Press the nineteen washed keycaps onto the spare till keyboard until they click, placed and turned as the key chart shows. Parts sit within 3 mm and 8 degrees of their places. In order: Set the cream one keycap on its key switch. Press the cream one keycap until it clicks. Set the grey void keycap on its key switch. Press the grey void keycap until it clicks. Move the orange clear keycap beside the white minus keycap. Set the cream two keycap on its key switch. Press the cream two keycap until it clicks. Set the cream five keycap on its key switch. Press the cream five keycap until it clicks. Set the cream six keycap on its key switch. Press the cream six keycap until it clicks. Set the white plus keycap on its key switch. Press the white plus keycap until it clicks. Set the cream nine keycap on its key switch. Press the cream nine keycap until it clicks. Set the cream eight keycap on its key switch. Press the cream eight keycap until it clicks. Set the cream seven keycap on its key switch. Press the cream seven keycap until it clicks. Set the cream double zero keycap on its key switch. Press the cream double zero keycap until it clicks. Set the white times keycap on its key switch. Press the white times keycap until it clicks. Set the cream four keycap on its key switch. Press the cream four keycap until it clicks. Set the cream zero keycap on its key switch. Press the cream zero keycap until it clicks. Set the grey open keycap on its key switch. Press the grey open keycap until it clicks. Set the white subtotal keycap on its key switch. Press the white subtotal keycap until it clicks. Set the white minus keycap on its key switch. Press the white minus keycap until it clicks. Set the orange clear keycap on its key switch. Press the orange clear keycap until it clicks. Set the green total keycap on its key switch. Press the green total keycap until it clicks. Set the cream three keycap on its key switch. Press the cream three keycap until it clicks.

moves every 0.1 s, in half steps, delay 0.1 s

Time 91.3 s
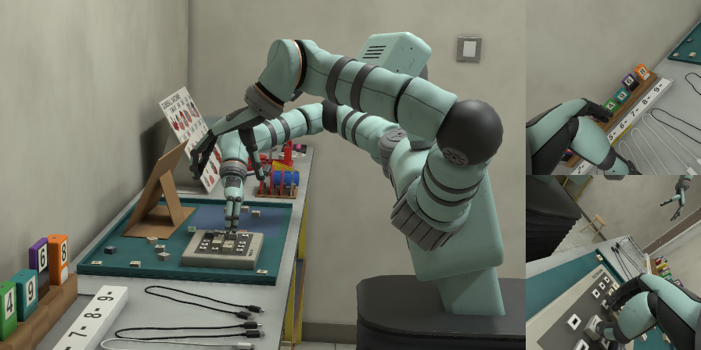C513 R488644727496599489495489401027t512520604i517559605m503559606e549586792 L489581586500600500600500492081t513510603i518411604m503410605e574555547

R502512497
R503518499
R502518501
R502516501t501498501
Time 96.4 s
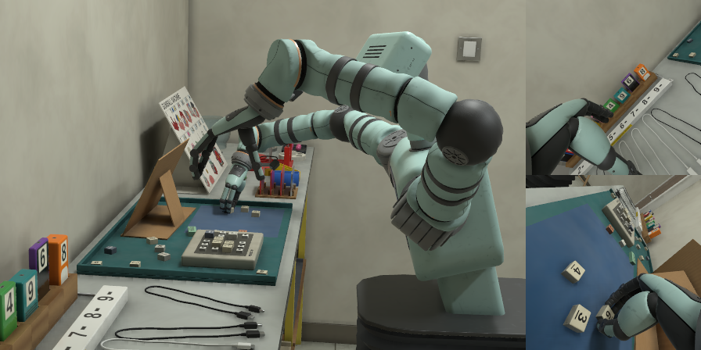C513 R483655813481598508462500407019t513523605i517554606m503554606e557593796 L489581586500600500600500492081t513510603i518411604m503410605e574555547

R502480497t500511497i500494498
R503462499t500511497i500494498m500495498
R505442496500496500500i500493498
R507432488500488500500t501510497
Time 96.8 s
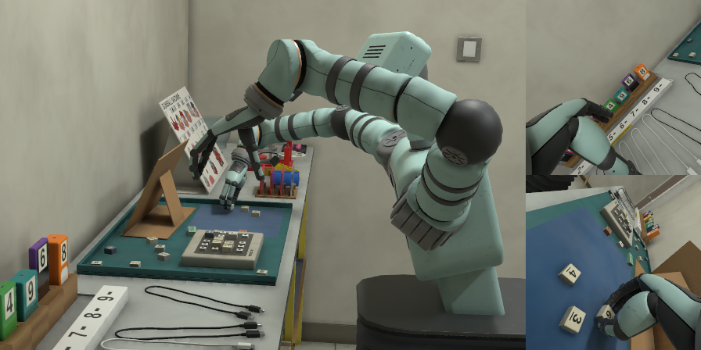C513 R483649813481598508462500407017t513524604i518554605m503553605e558590796 L489581587500600500600500492081t513510603i518411604m503410605e574555547

R517452468499466502500
R529478450499444502500
R536492431500422500500
R539496416501406498500
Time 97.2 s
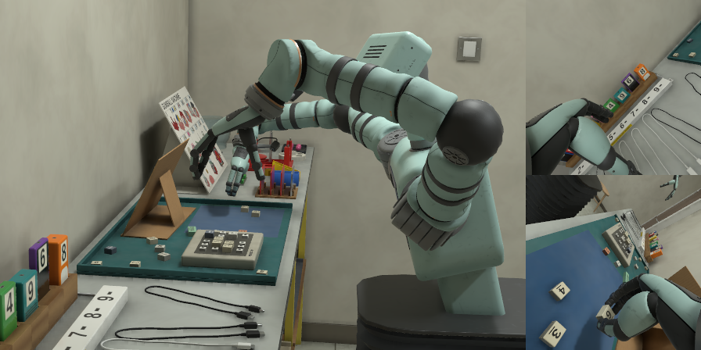C513 R486641807479598503485500401017t513524604i518553605m503553605e559587796 L489581586500600500600500492081t513510603i518411604m503410605e574555547

R535498406500400500500e471488489
R530498403498400499500
R523498403499400497500
R515500401499398497500
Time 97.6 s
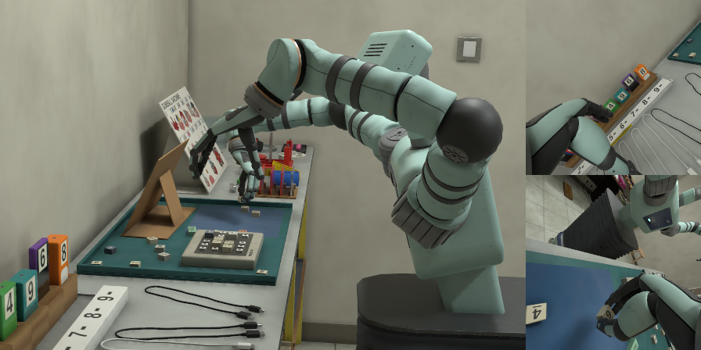C513 R493641788482598489555501416017t513524604i518553605m503553605e555584794 L489581587500600500600500492081t513510603i518411604m503410605e574554546

R505498399498398499500
R497498399498400499500
R489496401500402500500
R482496401500402500500
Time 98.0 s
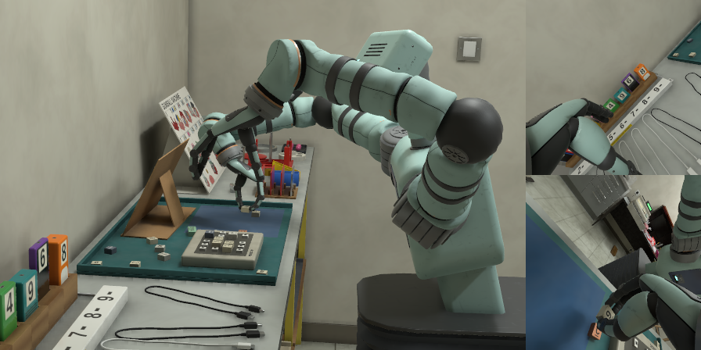C513 R495642766495598479597500478017t513524604i518553605m503553605e543583788 L489581586500600500600500492081t513510603i518411604m503410605e574555546

R474496403500402500500
R464498407500402500500
R458498410500400500500
R454496412500402500500
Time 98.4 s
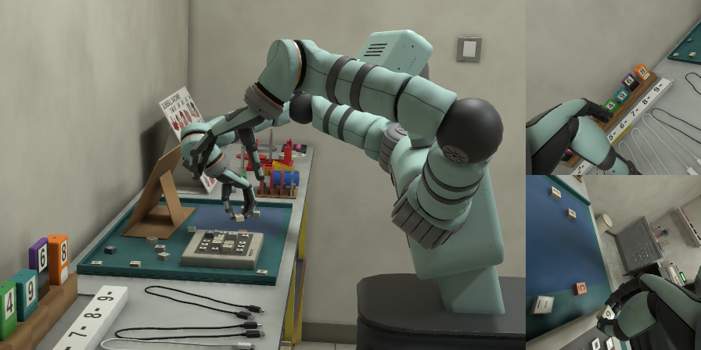C513 R489642745511598482587500550017t513524604i518553605m503553605e526577772 L489581586500600500600500492081t513510603i518411604m503410605e575554546

R449496416499402502500
R446496424499406502500
R455500441499424502500
R467504458497446501500
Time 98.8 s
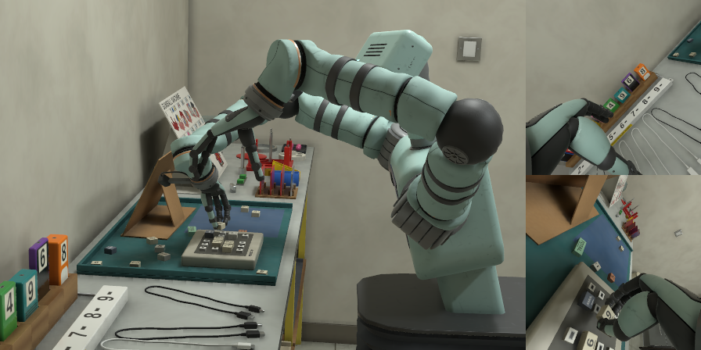C513 R478641727520598495530499595017t513524604i518553605m503553605e515572750 L489581586500600500600500492081t513510603i518411604m503410605e575554546

R482508479497470501500
R494508494499488502500
hold
hold
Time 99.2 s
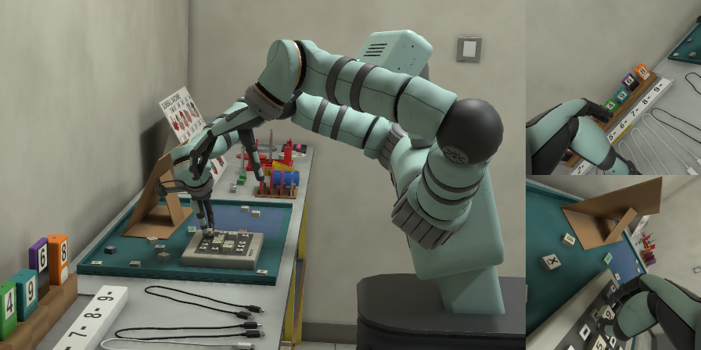C513 R473643721521598500503500600017t513524604i518553605m503553605e513572744 L489581586500600500600500492081t513510603i518411604m503410605e575554546

hold
hold
hold
R503500507
hold
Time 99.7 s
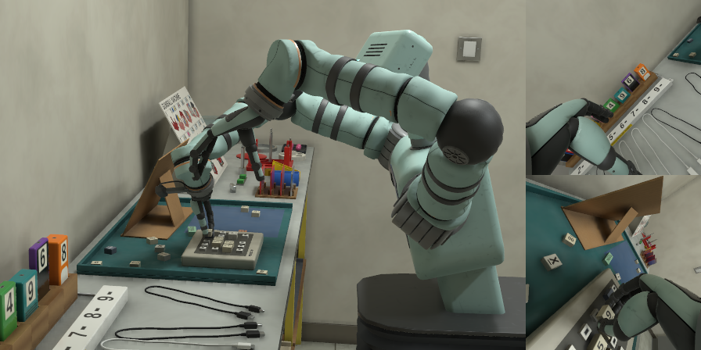C513 R473643721521598500503500600017t513524604i518553605m503553605e513572744 L489581586500600500600500492081t513510603i518411604m503410605e575555546

hold
Rt501511497m501496499
hold
hold
